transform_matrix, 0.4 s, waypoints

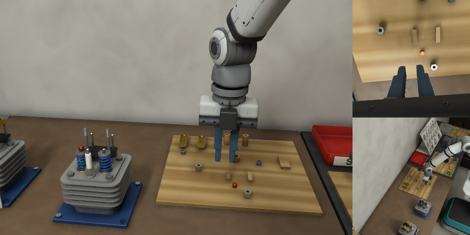R 507 266 91, 0 0 -100, 1 -100 0, 17. Base. Camera -137 285 450, 91 12 -40, 13 -99 0
matrix: 1.000 0.006 -0.004 0.507 0.006 -1.000 0.004 0.266 -0.004 -0.004 -1.000 0.091; gripper: 0.017
base: 0.000 0.000 0.000

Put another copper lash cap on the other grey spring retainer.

matrix: 1.000 0.005 0.000 0.515 0.005 -1.000 -0.001 0.241 0.000 0.001 -1.000 0.048
